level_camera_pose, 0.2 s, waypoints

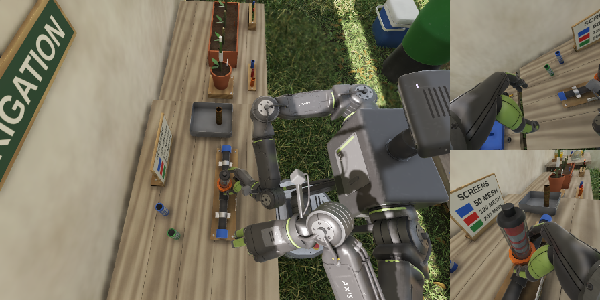R 8 885 280, -69 72 -8, -11 0 99, 51, tips 14 13 125, 24 79 125, 6 80 125, -10 42 56, -22 42 51. L 85 620 58, 0 100 0, 98 0 18, 75, tips 15 -2 124, 24 -92 126, 6 -92 126, -10 -40 66, -21 -39 59. Base. Camera 983, 1 90 44, 100 -1 0
R502721320431572492489500599051t500500500i500500500m500500500r500500500l500500500 L521655265500600500598500518075t500500500i500500500m500500500r500500500l500500500 B500500500

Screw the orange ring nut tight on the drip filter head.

R502721320430571497495499600036t505544486i498477495m500478494 L521655264500600500598500518075
